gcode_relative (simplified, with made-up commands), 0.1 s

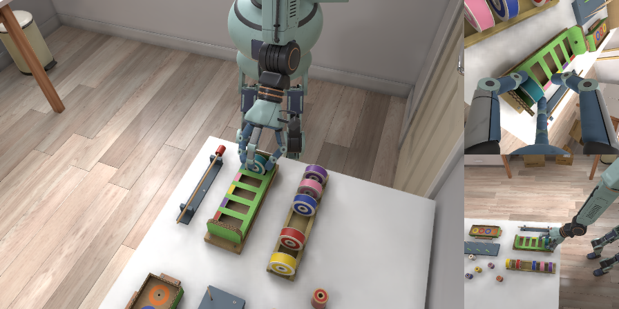R 573 -24 74, 64 -19 -75, 10 -94 33, 48, tips 0 -34 147, 22 13 145, -31 19 147. Camera 1127 25 757, -64 -12 -76, -11 99 -6

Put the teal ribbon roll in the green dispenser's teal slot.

G91 G1 X1.0 Y0.1 Z-1.9 A0.4 B1.1 C0.0 S51.9
M100 (thumb) 0.0 -2.6 0.4
M100 (index) 1.8 1.1 0.6
M100 (middle) -2.4 1.8 0.5
